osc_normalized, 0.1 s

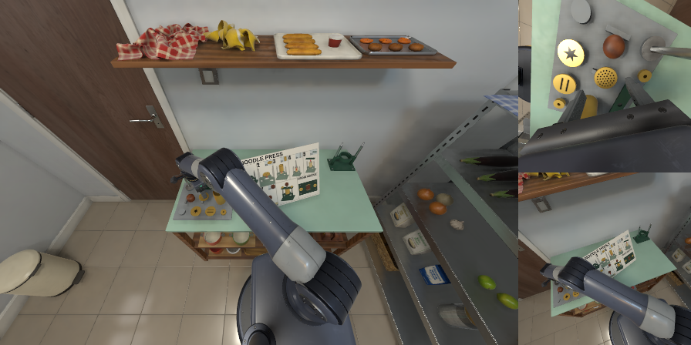R 496 456 87, 0 0 -100, 78 63 0, 75. Base. Head 0 52. Camera 17 156 848, 62 0 -79, 0 -100 0

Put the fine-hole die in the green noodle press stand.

[-0.001, 0.000, -0.014, 0.000, 0.000, 0.000, -0.36, 0.000, 0.000, 0.000, 0.000, 0.000]
